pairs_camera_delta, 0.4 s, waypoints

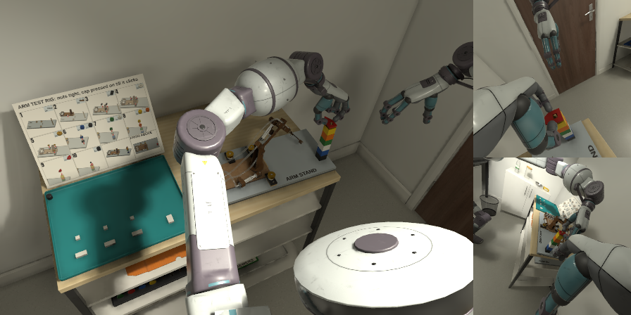R 576 -131 1209, -4 67 75, -100 -2 -4, 119, tips 21 -14 152, 30 130 154, 6 130 155. L 321 -122 1234, 0 78 62, -91 25 -32, 12, tips 24 -34 134, 26 -78 136, 9 -55 79. Base. Camera 1015, 4 -67 -75

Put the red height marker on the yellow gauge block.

R: position x=+0 y=+0 z=+0 thumb thumb_x=+0 thumb_y=+0 thumb_z=+0 index index_x=+0 index_y=+0 index_z=+0 middle middle_x=+0 middle_y=+0 middle_z=+0 | L: position x=+0 y=+3 z=+3 grip=-12 thumb thumb_x=+1 thumb_y=-9 thumb_z=-3 index index_x=+1 index_y=+8 index_z=-4 middle middle_x=+0 middle_y=+0 middle_z=+1 | base forward=+0 left=+0 turn_left=+0.0
